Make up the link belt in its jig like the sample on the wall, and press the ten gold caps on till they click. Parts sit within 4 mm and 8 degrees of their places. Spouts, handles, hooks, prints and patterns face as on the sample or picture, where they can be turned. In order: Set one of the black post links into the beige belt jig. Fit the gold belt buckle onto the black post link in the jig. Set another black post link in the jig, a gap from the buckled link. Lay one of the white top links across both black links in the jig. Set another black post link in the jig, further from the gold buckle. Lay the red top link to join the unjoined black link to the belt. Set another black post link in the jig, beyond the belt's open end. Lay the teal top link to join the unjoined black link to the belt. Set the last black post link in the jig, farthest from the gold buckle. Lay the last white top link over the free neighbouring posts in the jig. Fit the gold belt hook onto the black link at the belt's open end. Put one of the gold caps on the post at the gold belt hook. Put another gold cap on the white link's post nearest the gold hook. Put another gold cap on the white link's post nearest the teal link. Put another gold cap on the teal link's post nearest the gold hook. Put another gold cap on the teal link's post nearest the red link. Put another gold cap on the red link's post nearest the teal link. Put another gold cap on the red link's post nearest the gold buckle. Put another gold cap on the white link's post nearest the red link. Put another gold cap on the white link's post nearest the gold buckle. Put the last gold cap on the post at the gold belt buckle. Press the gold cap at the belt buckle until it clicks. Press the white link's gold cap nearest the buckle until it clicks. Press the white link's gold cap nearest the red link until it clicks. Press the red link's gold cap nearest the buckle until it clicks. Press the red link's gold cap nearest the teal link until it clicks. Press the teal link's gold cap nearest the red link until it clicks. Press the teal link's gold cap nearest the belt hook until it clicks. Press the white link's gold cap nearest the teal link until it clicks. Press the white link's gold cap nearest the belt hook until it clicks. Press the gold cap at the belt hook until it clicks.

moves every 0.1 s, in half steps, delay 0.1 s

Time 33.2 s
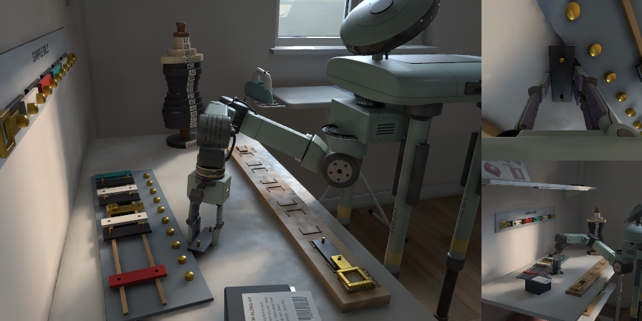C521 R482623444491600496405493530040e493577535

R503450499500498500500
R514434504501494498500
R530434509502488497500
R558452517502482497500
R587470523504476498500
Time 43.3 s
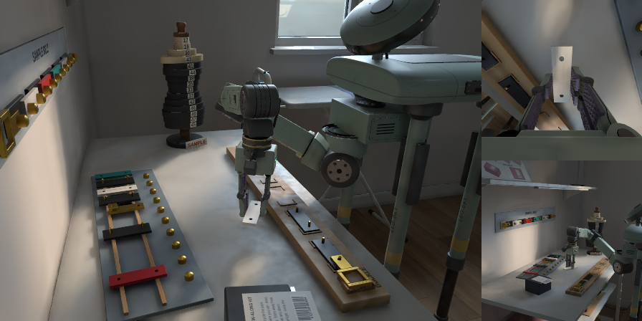C521 R513607449499600500401499517031e497568536

R610500482499462497500
R610502482501460498500
R598506483501462498500
R587510486499464497500
R557514491499474497500
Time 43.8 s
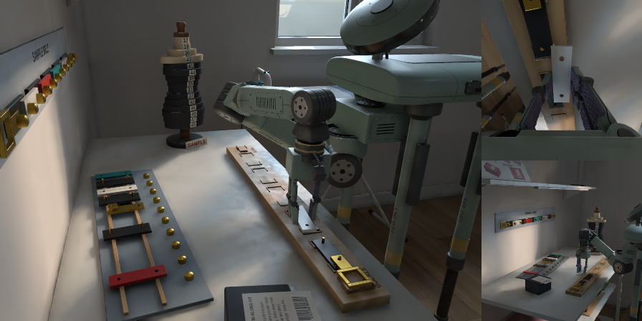C521 R540608445499600500401499483031e497565523

R530516493499486497500
R509516496
R501512498500498500500
R500506500
R500502500
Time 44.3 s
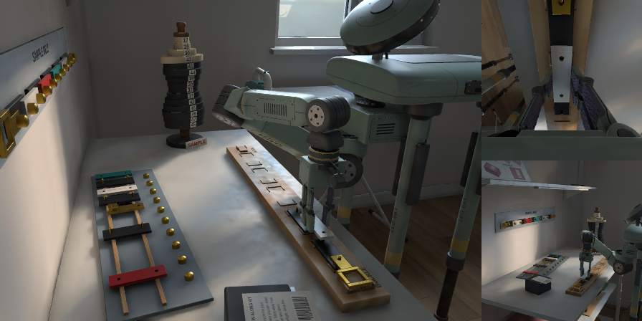C521 R546612444500600500404500473031e496565518

hold
hold
R500504500
R500508500
R500510500
R500512500
